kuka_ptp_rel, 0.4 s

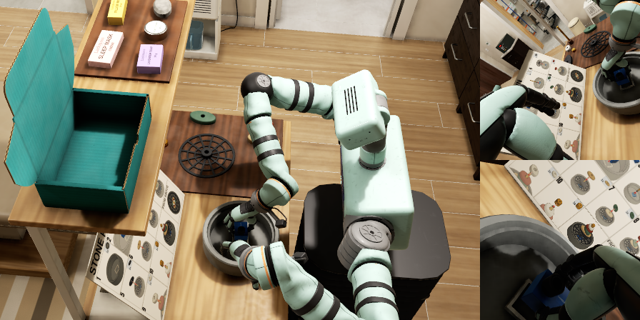R joints 121 22 -88 114 98 -100 146, 390 104 66, 0 0 -100, 99 12 0, 31, tips 13 16 105, 21 60 106, 5 60 105. L joints 112 114 -64 107 164 -102 11, 380 352 311, 0 0 -100, -65 76 0, 81, tips 13 10 103, 18 -89 104, 3 -90 105. Torso joints 189. Base. Camera 389 893 1345, 1 -63 -78, -100 -7 4

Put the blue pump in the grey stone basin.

R: PTP_REL {A1 -1.18, A2 -0.92, A3 -1.21, A4 -0.17, A5 -1.94, A6 0.45, A7 0.75}
R: GRIP(16.8)
L: PTP_REL {A1 -0.02, A2 0.06, A3 -0.03, A4 -0.02, A5 0.03, A6 0.01, A7 -0.09}
